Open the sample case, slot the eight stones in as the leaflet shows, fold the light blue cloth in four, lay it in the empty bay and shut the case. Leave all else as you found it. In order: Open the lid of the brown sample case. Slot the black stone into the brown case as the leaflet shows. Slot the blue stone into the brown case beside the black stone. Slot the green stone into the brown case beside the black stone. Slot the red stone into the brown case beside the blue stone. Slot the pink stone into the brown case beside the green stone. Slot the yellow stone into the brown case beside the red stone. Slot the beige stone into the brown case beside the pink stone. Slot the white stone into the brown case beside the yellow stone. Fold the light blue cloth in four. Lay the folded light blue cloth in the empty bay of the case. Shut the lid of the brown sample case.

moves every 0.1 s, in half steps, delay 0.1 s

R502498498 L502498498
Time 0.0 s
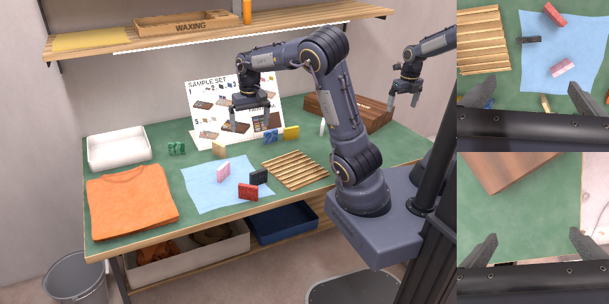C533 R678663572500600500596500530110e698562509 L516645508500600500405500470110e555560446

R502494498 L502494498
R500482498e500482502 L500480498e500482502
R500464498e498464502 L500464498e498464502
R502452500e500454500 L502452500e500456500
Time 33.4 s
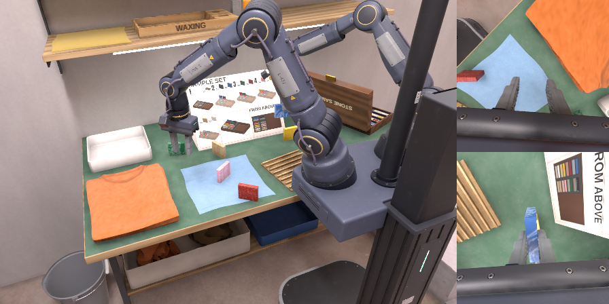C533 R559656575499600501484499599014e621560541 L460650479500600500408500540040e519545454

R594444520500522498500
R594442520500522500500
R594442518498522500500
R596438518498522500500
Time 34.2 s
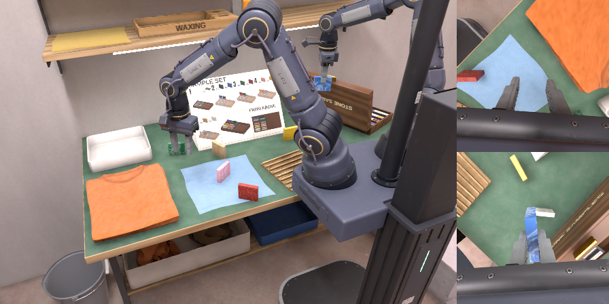C533 R599630582500600500518500598014e652544530 L460650479500600500408500540040e519545454

R596442518500522500500
R599456525500522500500
R600474531500522500500
R599496537500522500500
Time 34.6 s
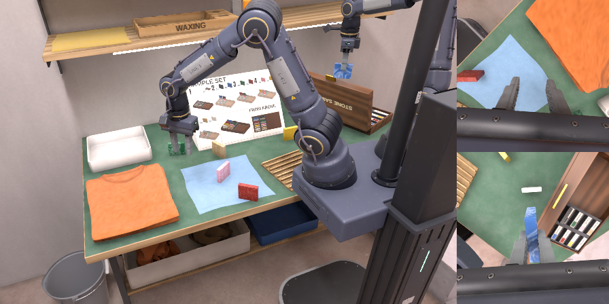C533 R621621588499600500534500594014e663542524 L460649479500600500408500540040e519545454

R596516544500522498500
R590532547500522498500
R586542545500522500500
R584554546502522500500
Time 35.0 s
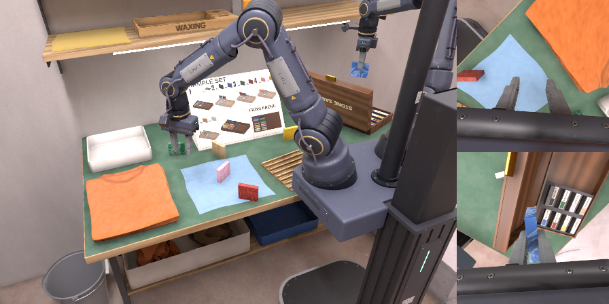C533 R641628598500600500550501587014e666544528 L460650479500600500408500540040e519545454

R579564540502522500500
R569574530500520500500
R557584517500522500500
R531592493502522500500
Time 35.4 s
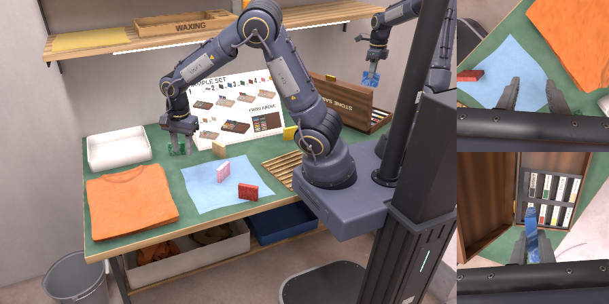C533 R656644605500600500563501577014e667549536 L460649479500600500408500540040e519545454

R508594470502522500500
R485590456500520500500
R474586451500516500500
R480578463500510500500
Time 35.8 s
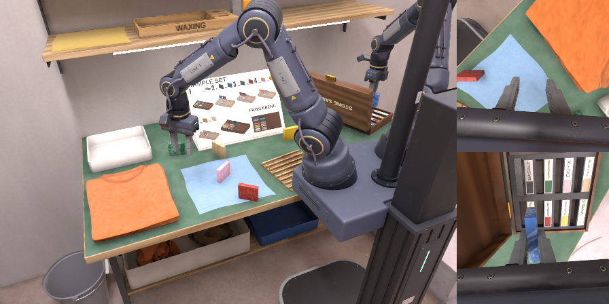C533 R654665597500600500574500567014e665552541 L460649479500600500408500540040e519545454

R488570478
R497556492
R499542496
R500518498
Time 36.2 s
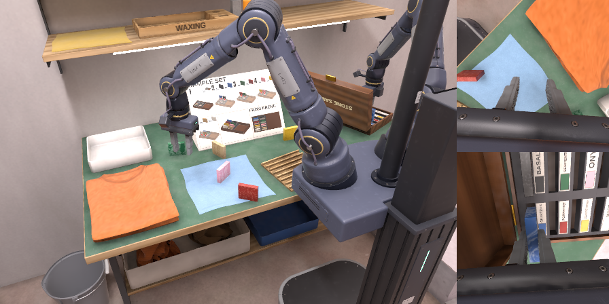C533 R653679594500600500576500566014e662557548 L460649480500600500408500540040e519545454

R500502498
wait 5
R500498500
hold
hold
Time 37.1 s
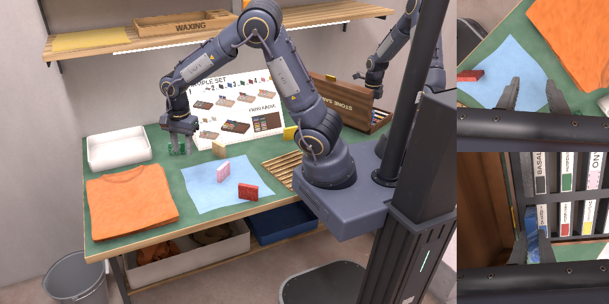C533 R652679594500600500575500566014e662558549 L460649479500600500408500540040e519545454

hold
R502506498
R502514498e489508510
R502516498
R500514498
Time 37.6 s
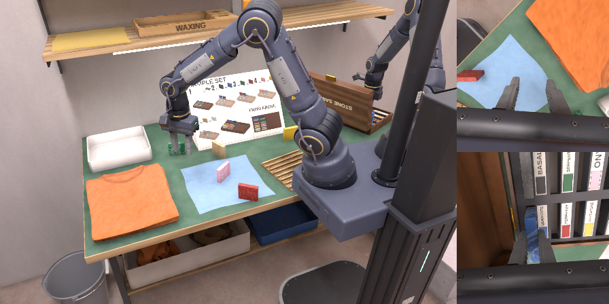C533 R652681594500600500575500566014e661559550 L460649479500600500408500540040e519545454

R502518498
R502522498
R500522500
R500520500
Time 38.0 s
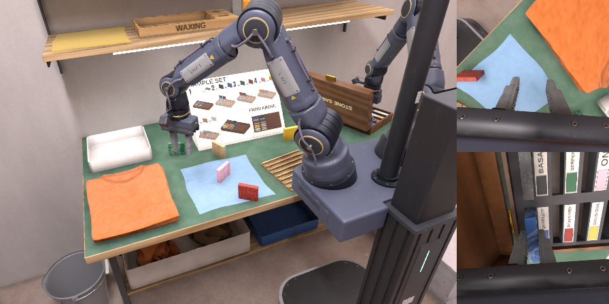C533 R652686594500600500575500566014e660562553 L460649479500600500408500540040e519545454

R502512498
hold
hold
R502498498
